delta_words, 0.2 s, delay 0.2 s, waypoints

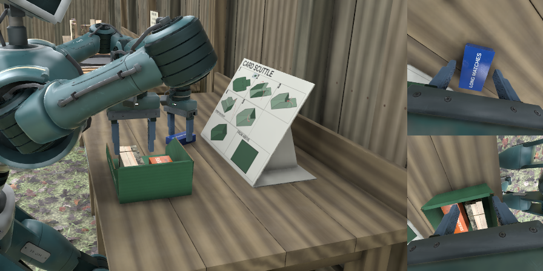R -148 336 870, -1 100 0, -95 -1 -31, 65. L -65 445 1280, 1 100 -1, -72 1 70, 73. Base. Camera 474, 1 33 94, 100 -3 0

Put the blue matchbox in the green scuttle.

R right 0 tipnear 1 L down 11 tipaway 0 close 2 B501500500
